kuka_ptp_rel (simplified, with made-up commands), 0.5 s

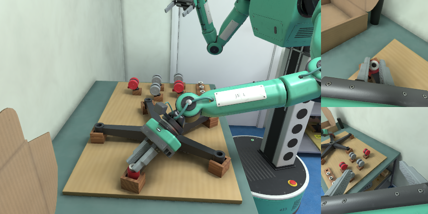R joints 12 29 22 140 -115 91 -9, 487 -301 342, 75 49 -46, 57 -82 6, 110. L joints 53 47 -60 62 21 -37 -121, 830 539 90, 78 29 -55, 35 -94 0, 21. Torso joints 665. Base. Camera 883 1048 537, -20 -85 -48, -97 23 1

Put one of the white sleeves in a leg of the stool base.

R: PTP_REL {A1 0.04, A2 0.01, A3 -0.03, A4 -0.05, A5 -0.01, A6 0.00, A7 0.00}
L: PTP_REL {A1 0.37, A2 -0.06, A3 -0.11, A4 -0.19, A5 0.45, A6 -0.14, A7 -0.42}
L: GRIP(33.3)
